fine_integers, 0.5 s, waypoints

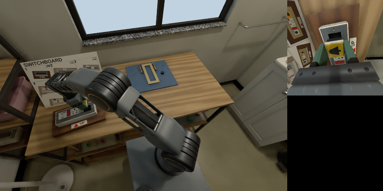R 438 391 129, 1 -14 -99, -99 -11 1, 44. Base. Camera 9 148 713, 55 -15 -82, -26 -97 0
43768,39106,12860,22662,-20217,1573,4371,0,0,0

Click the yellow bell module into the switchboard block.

43482,40796,12915,22711,-20083,1614,3570,2,0,1
